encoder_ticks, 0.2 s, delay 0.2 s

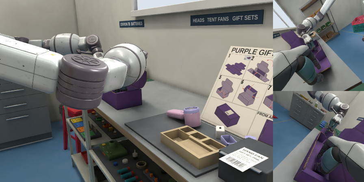R joints 96 38 -73 91 101 -60 -48, 741 -34 26, 0 10 -100, 2 100 10, 8, tips 21 38 153, 23 79 155, 8 55 93. L joints 95 52 -68 87 117 -69 -68, 743 215 66, 0 -18 -98, 2 98 -18, 12, tips 21 -31 153, 24 -71 156, 9 -54 93. Torso joints 392. Base. Camera 283 -1086 368, 44 86 -26, 88 -47 -6
3138,2485,1219,3078,3195,1367,1505,8,21,38,153,23,79,155,8,55,93,3129,2643,1278,3039,3383,1266,1278,12,21,-31,153,24,-71,156,9,-54,93,392,0,0,2048

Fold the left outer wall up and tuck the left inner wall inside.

3131,2485,1220,3074,3198,1372,1497,12,21,34,155,23,79,155,8,55,93,3129,2641,1277,3036,3383,1265,1278,0,23,-52,149,28,-51,148,9,-53,89,392,0,0,2048
